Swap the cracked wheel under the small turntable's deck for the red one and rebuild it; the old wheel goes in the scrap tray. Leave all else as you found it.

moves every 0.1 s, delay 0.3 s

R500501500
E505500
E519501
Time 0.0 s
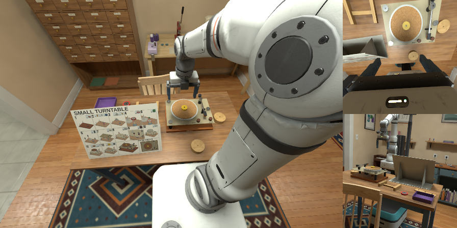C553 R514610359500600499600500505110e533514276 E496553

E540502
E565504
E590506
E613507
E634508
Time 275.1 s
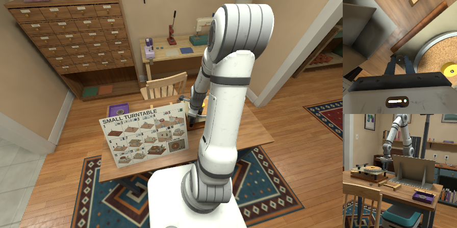C551 R535664368500600500549500587024e533526320 E489551

R500501500501555500500
R500501500501555500500
R500501500501554501500
R500501500500542501500
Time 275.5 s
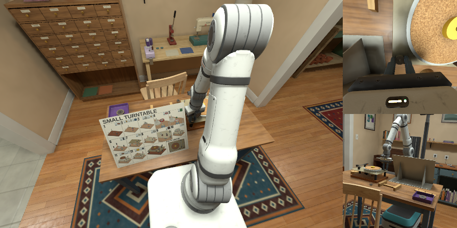C551 R535664368500600500598500517024e532526320 E489551

R500501500500522500500
hold
hold
hold
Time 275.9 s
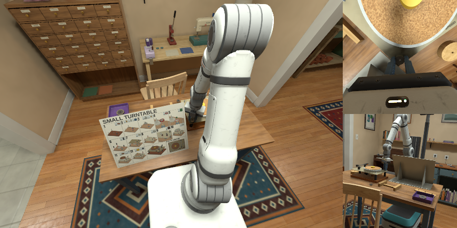C551 R535664368500600500588500453024e532526320 E489551

R501501500500500500511
hold
hold
hold
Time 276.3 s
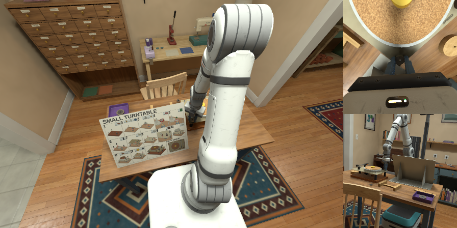C551 R535664368500600500587500451025e533526320 E489551

R499501500500488500500
R500501500500467500500
R500501500500452500500
R500501500500447500500
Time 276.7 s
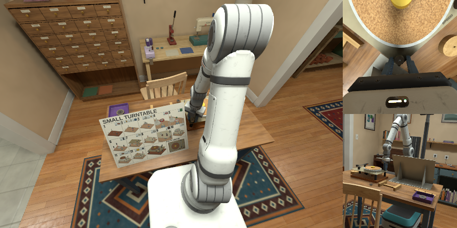C551 R535664368500600500590500456035e533526320 E489551

R500501500500446500500
R500501500500446500500
R500501500500446500500
R500501500500446499500
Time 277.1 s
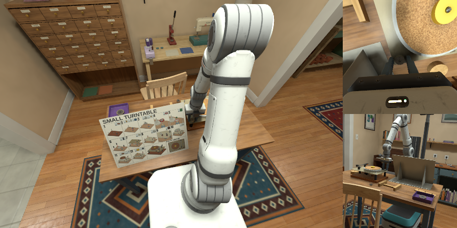C551 R535664368500600500598500518035e533526320 E489551

R500501500500445499500
R500501499500445500500
R500501500500446500500
R500501500500446500500
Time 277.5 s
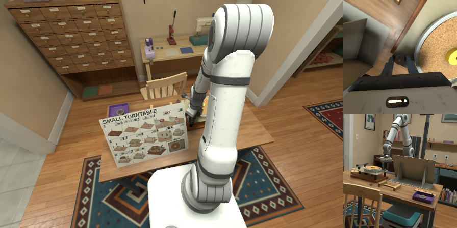C551 R535664368500600500549500587035e533526320 E489551

R500501500500457500482
R500501500500478500500
hold
hold
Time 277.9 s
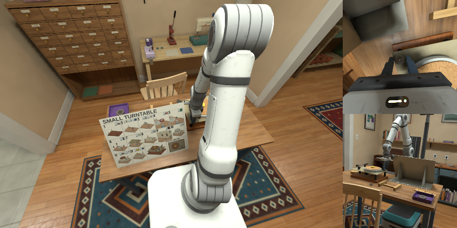C551 R535664368500600500478500598035e533526320 E489551

hold
hold
R500501500500514500500
R500501500500537500490
R500501500500554500500
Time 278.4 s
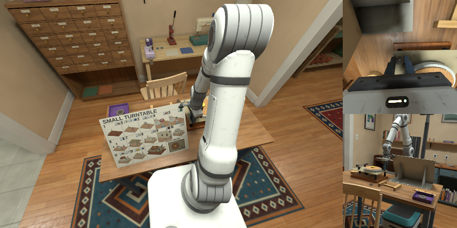C551 R535664368500600500473500596024e533526320 E489551

R500501500500560500500
R500501500500561500500
R500501500500562500500
R500501500500563500500
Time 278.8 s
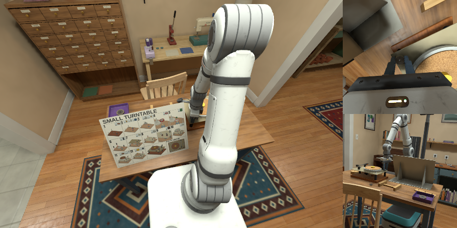C551 R535664368500600500537500593024e533526320 E489551

R500502500501563500500
R500502500501563500490
R500501500500562501500
R500501500500549501500
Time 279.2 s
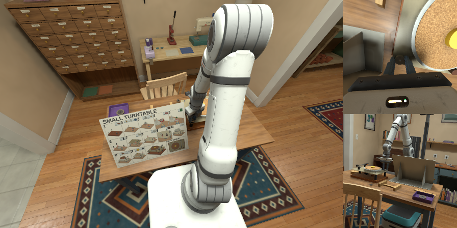C551 R535664368500600500595500531026e532526320 E489551

R500501500500526500500
hold
hold
hold
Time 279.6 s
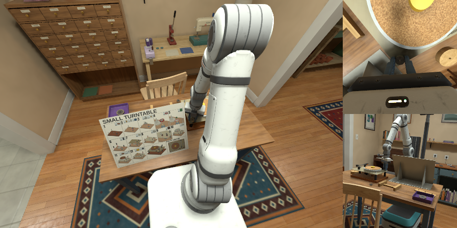C551 R535664368500600500594500467026e532526320 E489551

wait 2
R500501500500509500500
R500501500500517500500
R500501500500514500500
hold
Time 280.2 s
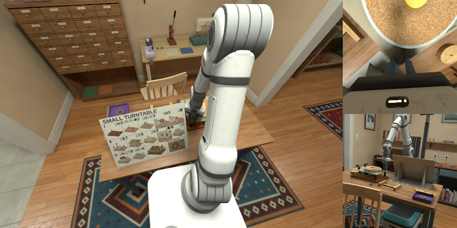C551 R535664368500600500594500466026e532526320 E489551

hold
R500501499500500500510
hold
hold
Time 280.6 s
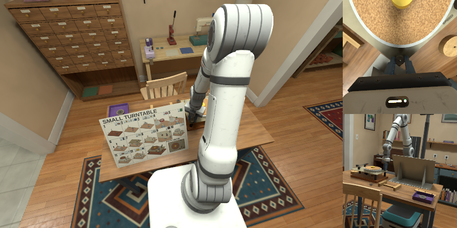C551 R535664368500600500587500451025e532526320 E489551

R500501500
R500501500500496501500
R500501500500475500500
R500501500500453500500
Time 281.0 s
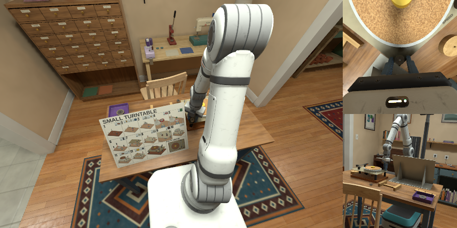C551 R535664368500600500587500451035e532526320 E489551

R500501500500441500500
R500501500500438500500
R500501500500437499500
R500501500500438499500
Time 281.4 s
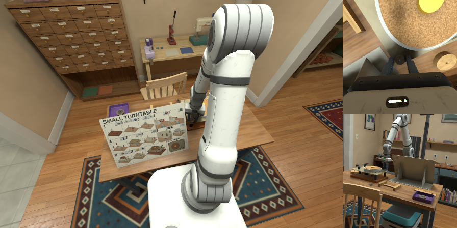C551 R535664368500600500600500505035e533526320 E489551

R500501500500438500500
R501501500500438500500
R500501500500438500500
R500501500500438499500
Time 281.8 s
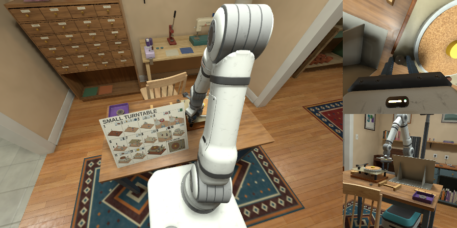C551 R535664368500600500558500581035e533526320 E489551

R500501500500438499500
R500501500500438500500
R500501500500438500500
R500501500500442500482
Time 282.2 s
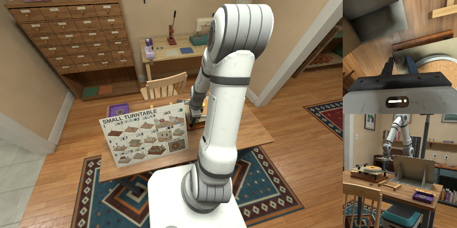C551 R535664368500600500473500596035e533526320 E489551

R500501500500463500500
R500501500500485500500
hold
hold
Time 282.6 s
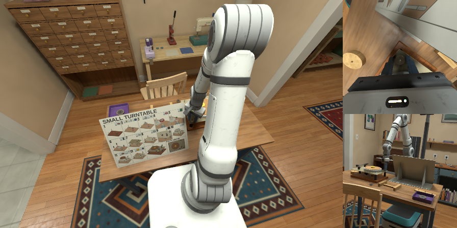C551 R535664368500600500416500554035e533526320 E489551

hold
R500501499500504500500
R500501499500524500500
R500501500500541500500
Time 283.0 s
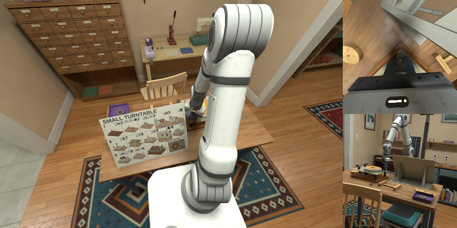C551 R535664368500600500413500549025e533526320 E489551

R501501500500532500490
R501501500500514500500
hold
hold
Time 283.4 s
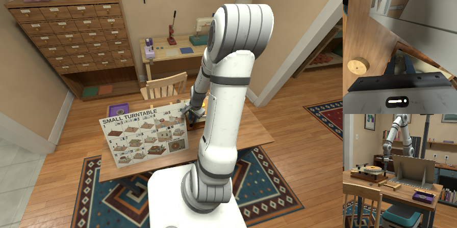C551 R535664368500600500437500578025e533526320 E489551

hold
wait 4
R500501500500524500500
R500501500500543500500
R500502500500535500500
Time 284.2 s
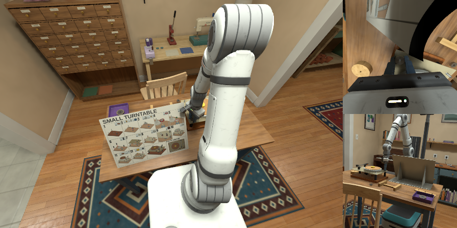C551 R535664368500600500440500580025e533526320 E489551

R500502500500515500500
hold
hold
R500501500500523500500
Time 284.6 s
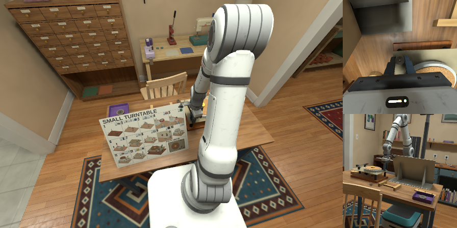C551 R535664368500600500478500598025e533526321 E489551

R500501500500542500500
R500501500500533500500
hold
R500501500500504500500
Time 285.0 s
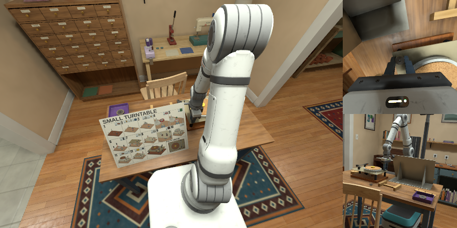C551 R535664368500600500507500600025e532526320 E489551

hold
hold
R500501500500502500510
hold
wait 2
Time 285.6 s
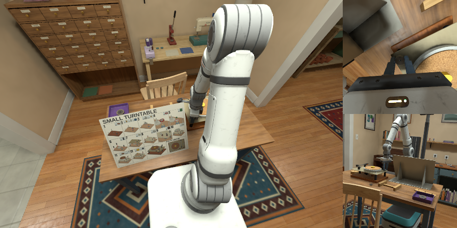C551 R535664368500600500518500598025e532526320 E489551

R500500500
R500492500
R500482500
R499477502501501500500
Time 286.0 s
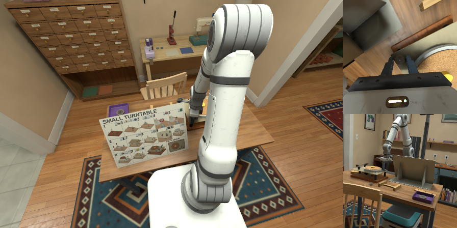C551 R535664368500600500519500598035e532526320 E489551

R498479506501504500500
R496487515500509500500
R493496524499514501500
R489502536499520501500
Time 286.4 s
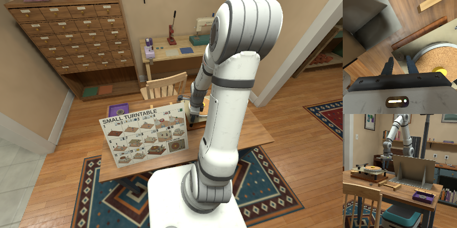C551 R534656369500600500521499598035e532523314 E489551

R486503545500526500500
R484503552500530500500
R483503556501533500500
R483504558501534500500
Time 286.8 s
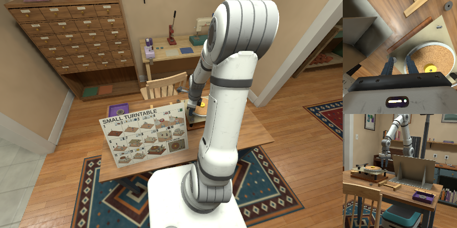C551 R531654381500600499543501590035e530527322 E489551

R482504558500534500500
R483505557500533501500
R484508554501532501500
R486518547501528500500
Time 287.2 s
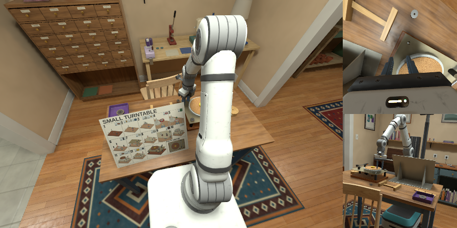C551 R525655404501600500580500560035e527537337 E489551

R488528539501524500500
R492537527501516500500
R496538516501509500500
R498532506501504500500
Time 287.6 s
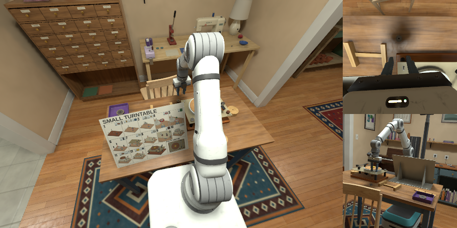C551 R518660426500600499598500521035e524552351 E489551

R499523502
R500512499
hold
R501501500
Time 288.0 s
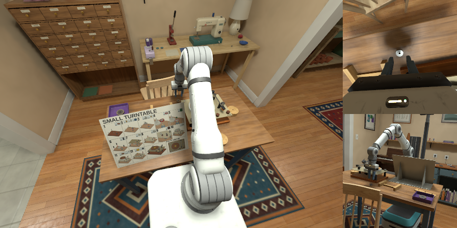C551 R517674432501600500600499509035e523561357 E489551

hold
R500502500
R500507499
R500514499
